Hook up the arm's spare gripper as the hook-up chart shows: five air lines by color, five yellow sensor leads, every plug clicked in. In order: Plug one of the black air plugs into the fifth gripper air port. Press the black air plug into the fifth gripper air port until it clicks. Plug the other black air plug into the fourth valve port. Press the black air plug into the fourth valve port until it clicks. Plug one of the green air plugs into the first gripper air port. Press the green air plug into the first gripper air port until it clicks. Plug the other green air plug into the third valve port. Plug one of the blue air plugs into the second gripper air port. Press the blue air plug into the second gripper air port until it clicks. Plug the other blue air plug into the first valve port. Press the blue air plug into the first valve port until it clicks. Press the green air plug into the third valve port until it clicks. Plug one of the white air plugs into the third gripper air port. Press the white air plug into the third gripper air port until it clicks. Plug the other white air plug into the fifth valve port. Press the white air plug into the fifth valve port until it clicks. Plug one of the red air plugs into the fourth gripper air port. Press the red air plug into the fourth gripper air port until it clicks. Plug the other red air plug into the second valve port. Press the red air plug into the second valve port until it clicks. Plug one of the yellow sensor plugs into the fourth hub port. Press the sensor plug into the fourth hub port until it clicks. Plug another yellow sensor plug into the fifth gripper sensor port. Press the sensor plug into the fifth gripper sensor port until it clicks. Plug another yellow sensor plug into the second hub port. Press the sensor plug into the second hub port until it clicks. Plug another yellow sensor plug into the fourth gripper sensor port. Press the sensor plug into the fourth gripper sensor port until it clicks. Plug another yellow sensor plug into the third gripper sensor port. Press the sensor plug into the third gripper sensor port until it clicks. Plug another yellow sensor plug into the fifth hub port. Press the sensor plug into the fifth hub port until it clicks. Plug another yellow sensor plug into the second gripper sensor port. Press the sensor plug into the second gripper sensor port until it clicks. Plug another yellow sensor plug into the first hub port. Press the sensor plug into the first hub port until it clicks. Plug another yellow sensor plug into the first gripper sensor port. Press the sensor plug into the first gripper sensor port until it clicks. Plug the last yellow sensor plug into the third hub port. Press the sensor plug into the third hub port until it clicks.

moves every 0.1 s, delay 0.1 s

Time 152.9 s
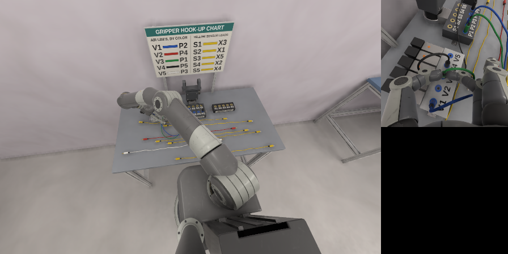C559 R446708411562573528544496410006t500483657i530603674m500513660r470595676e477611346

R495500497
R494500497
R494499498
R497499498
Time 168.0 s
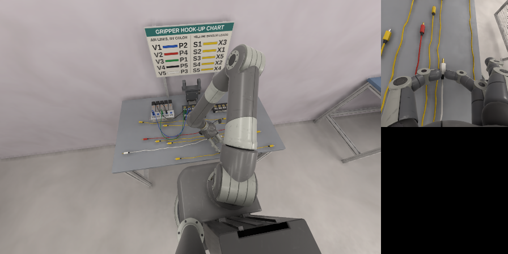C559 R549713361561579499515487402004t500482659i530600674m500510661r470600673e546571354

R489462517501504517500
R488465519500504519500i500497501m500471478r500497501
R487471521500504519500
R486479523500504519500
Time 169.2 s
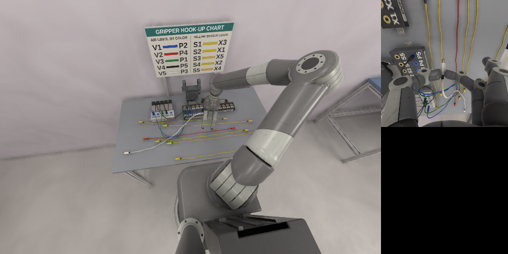C559 R527691391483598497502497400004t500482659i530595676m500510661r470594676e588563331

R482499526501504519500e530543501
R482500526501504519500
R482500526501504519500
R482500526501505520500
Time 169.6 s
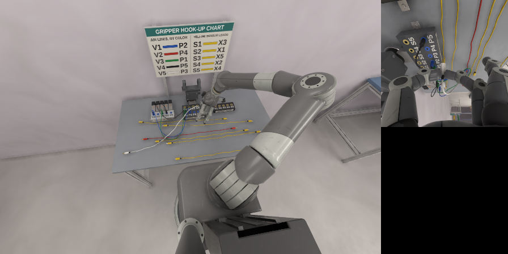C559 R518690403456590500496498400004t500482659i530595676m500510661r470594676e600580332

R484503524501505519500e518552500
R485507520501504517500e516560499
R488513515501503515500e514561495
R492520510501503513500
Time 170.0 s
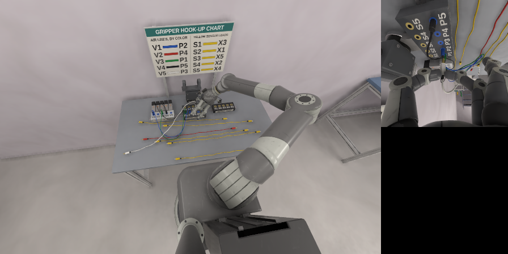C559 R510692413434575504491497400004t500482659i530595676m500510661r470594676e607603333

R495523506501502510500e507558490
R498525502501502507500e506558486
R500522500501502505500e503542488
R500514499501501504500e501522493
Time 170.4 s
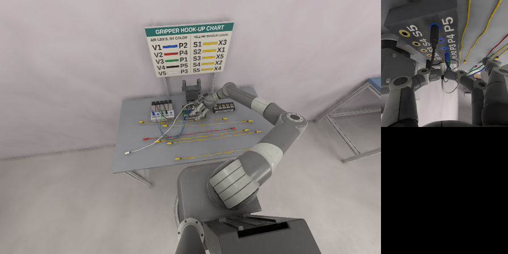C559 R509700415425566506489496401004t500482659i530595676m500510661r470594676e610629329

R500508500500501502500e500509497
hold
R500501500
hold
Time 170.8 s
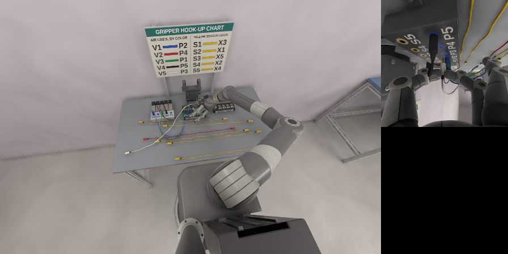C559 R509705415423563507488496401004t500482659i530595676m500510661r470594676e610635328

hold
R499502499501500498500
R499503498502500497500
R500505497502500497500
R500506498502500497500
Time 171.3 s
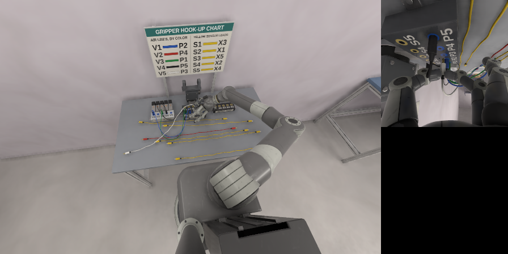C559 R509706415424565509488499401004t500482659i530595676m500510661r470594676e610634328

R500507499501500497500
R500507499
R500507500500500500500
R500507500
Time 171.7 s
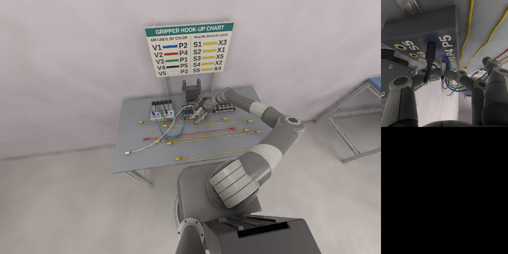C559 R509709414426567510488500401004t500482659i530595676m500510661r470594676e610633328

R500507500
R499506500
hold
hold
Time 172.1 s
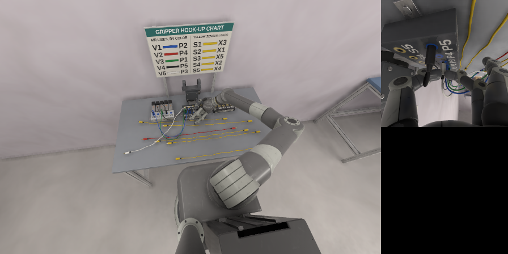C559 R509710415426567510487501401004t500482659i530595676m500510661r470594676e610634328

R500502500t500519488m500471479
R499500500t500514491i500507497m500479485r500508497
R497499501498500498500t500504496i500517491m500496494r500520490
R495498502497499495500t500497498i500526483m500509498r500523486
R494498502497499495500t500496499i500521485m500511499r500518488
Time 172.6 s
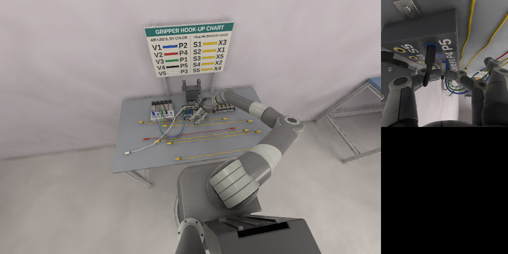C559 R508710414427568509487499401005t500482659i530602673m500510661r470603673e609633329

R494497501497500495500t500495500i500514489m500512500
R497498501498500497500t500495501m500507501r500507494
Rt500497500m500502500
Rt500499500m500499500r500505496
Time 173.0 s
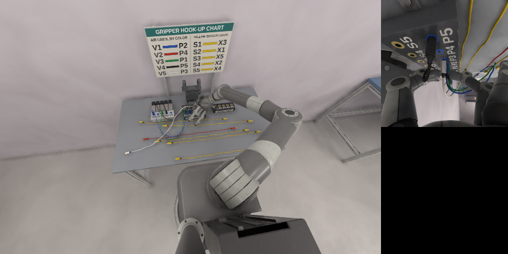C559 R506709415432573505488496401020t500478657i530623658m500521660r470620662e606626334

Rt500501500
Rt500506501m500496501
Rt500505501m500496501
Rm500495500r500501499
